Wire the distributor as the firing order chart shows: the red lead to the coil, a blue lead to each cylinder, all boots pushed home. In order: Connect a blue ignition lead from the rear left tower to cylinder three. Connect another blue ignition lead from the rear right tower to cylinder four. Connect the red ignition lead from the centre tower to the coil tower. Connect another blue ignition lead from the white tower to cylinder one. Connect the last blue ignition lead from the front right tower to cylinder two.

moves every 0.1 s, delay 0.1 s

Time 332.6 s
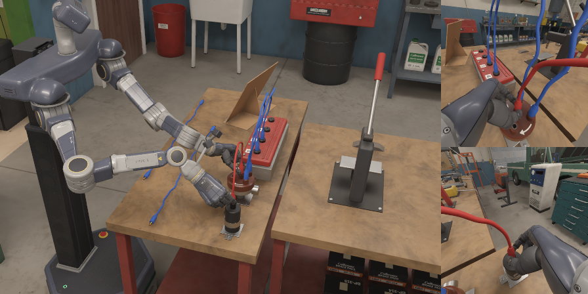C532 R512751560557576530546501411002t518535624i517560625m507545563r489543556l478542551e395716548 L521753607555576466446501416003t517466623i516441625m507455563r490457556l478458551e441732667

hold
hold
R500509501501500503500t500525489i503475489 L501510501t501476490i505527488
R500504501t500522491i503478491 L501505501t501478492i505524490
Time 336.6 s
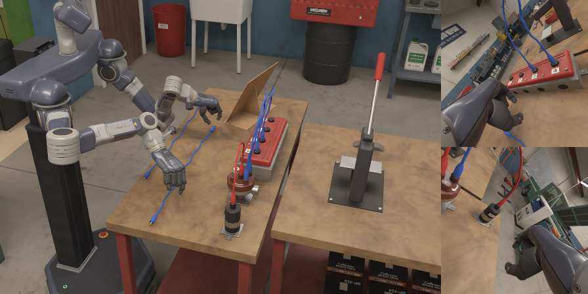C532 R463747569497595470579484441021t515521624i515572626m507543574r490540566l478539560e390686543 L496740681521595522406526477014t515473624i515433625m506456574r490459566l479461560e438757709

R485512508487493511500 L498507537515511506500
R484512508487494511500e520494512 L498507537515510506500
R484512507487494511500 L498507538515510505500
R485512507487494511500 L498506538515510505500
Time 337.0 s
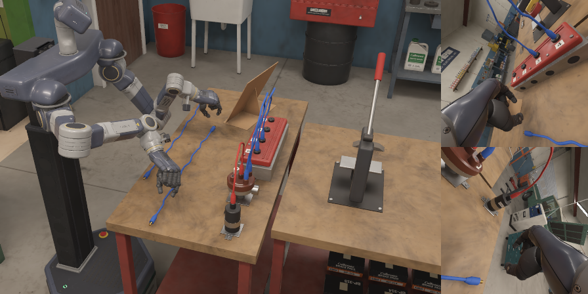C532 R456752571486586451587488453021t515521624i515572626m507543574r490540566l478539560e397684548 L496743698518590540402520498014t515473624i515433625m506456574r490459566l479461560e432760719

R485512508487494511500 L498507538515511505500
R485512507487494511500 L498507537514511506500
R484513507487494511500 L498507538514510506500e481507518
R484515506487494510500 L498507537515510505500e479507516
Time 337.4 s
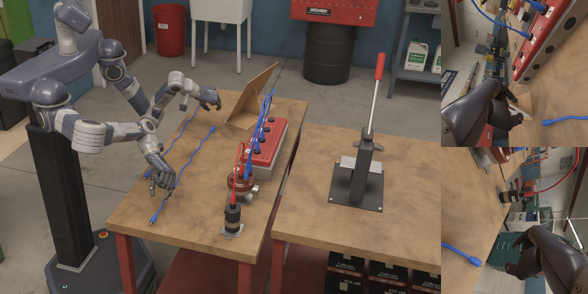C532 R449757573478572434593495463021t515521624i515572626m507543574r490540566l478539560e406685554 L495746715518581556402510517014t515473624i515433625m506456574r490459566l479461560e424764727

R486517504489494509500 L497507535514510505500e478507512
R489524500493496506500e514513511 L497505528511508504500e482506507
R492531496496498503500e510517507 L498503519507505502500e488504504
R496528495 L499501509504503501500
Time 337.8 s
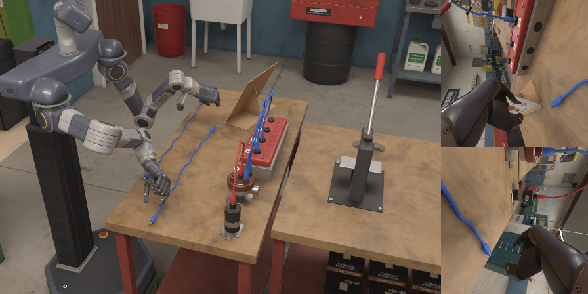C532 R444767573476561424595500469021t515521624i515572626m507543574r490540566l478539560e413691559 L495749728521572566405501530014t515473624i515433625m506456574r490459566l479461560e416766731

R498520495 L499500502
R498510497
hold
hold
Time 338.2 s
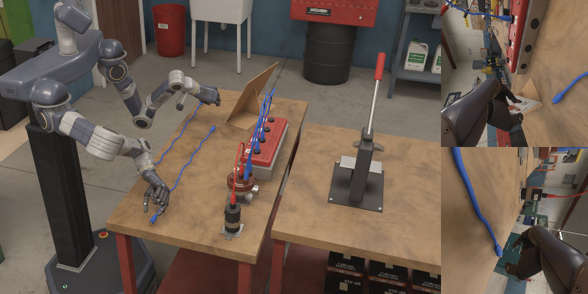C532 R444772572476560424595500469021t515521624i515572626m507543574r490540566l478539560e413695559 L495749729522571567405500531014t515473624i515433625m506456574r490459566l479461560e415767731

hold
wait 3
R499500499
hold
hold
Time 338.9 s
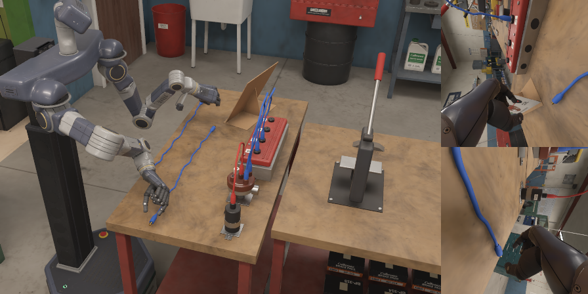C532 R444772572476560424595500469021t515521624i515572626m507543574r490540566l478539560e413695558 L495749729522571567405500531014t515473624i515433625m506456574r490459566l479461560e415767731

hold
R499506500t500506500i500494500 Lt500505500i500495500
R499513500
R499516500t500505500i500494500
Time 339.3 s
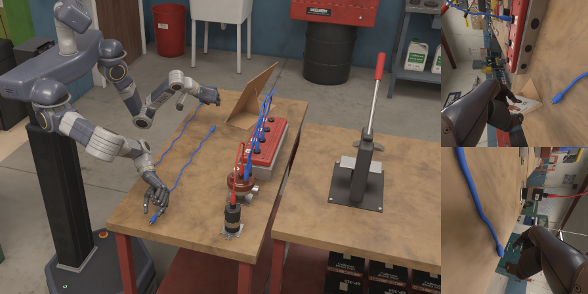C532 R444776572476560424595500469014t515526625i515567626m507543574r490540566l478539560e413697559 L495749729522571567405500531020t515478624i515429625m506456574r490459566l479461560e415767731

R499515500t500505500i500494500
R499512500t500504500i501494500
R499508500t500504500i501493500e504503505
R499504501t500505500i501494500e503500503
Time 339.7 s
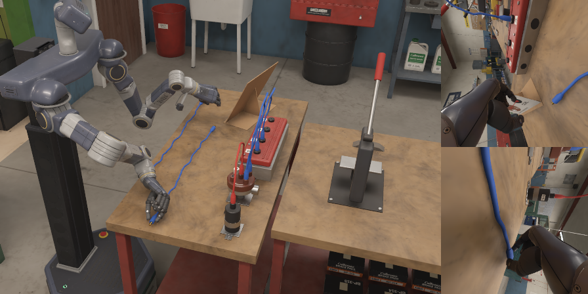C532 R444781572476560424595500469006t515531625i516561626m507543574r490540566l478539560e415700560 L495749729522571567405500531021t515478624i515428625m506456574r490459566l479461560e415767731

Rt500505500i500498500
R498500500500500501500t501504499i501494498
Rt502509497i502487496m500500498r500500498l501501498 L499499499
Rt502514495i503482493m500500497r500500497
